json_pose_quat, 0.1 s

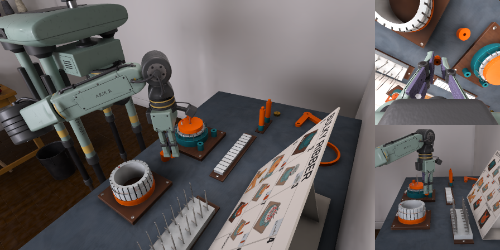R 609 -97 104, 1 -1 -100, -52 85 -1, 13. Base. Camera 983 -438 516, -55 62 -55, 79 60 -11
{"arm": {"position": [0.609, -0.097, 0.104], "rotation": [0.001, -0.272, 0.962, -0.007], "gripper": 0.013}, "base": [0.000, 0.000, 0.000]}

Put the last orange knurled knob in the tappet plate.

{"arm": {"position": [0.582, -0.052, 0.121], "rotation": [-0.002, -0.359, 0.933, -0.002], "gripper": 0.007}}
